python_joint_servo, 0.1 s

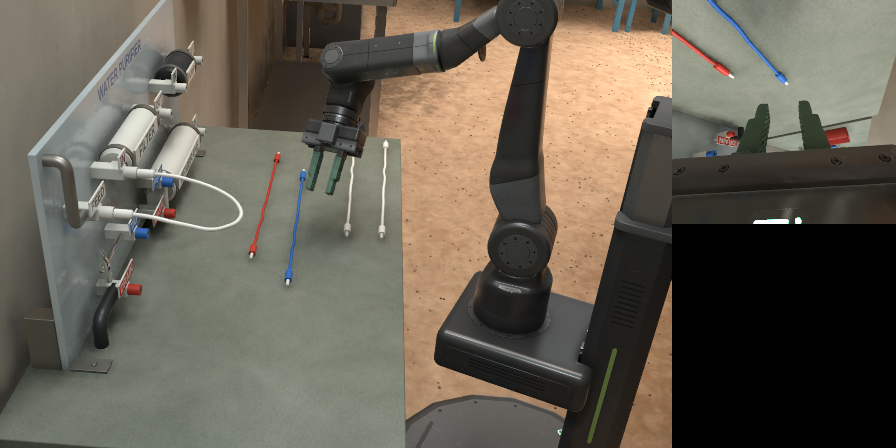R joints -6 14 92 40 77 -96, 431 130 140, -5 63 -78, -100 -3 4, 30. Torso joints 292. Base. Camera -177 1373 890, 36 -78 -52, -90 -44 5
arm.servo_j([-0.104, 0.248, 1.603, 0.704, 1.336, -1.673])
arm.gripper.move(0.030)
torso.move(0.292)
base.move(0.000, 0.000, 0.000)

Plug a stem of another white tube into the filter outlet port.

arm.servo_j([0.020, 0.331, 1.601, 0.657, 1.451, -1.959])
